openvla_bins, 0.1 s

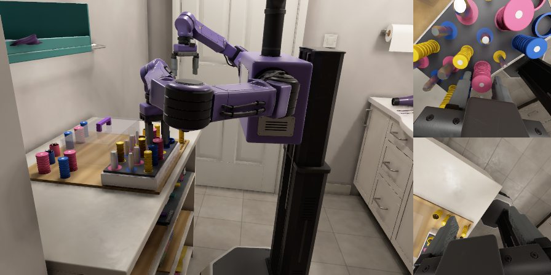R -97 -294 1384, -3 94 35, 84 -16 52, 94. L -156 11 972, -4 94 35, 84 -16 51, 41. Camera 1266, 4 -94 -34

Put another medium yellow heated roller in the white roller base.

128 128 128 128 128 128 255 128 118 132 128 130 129 110
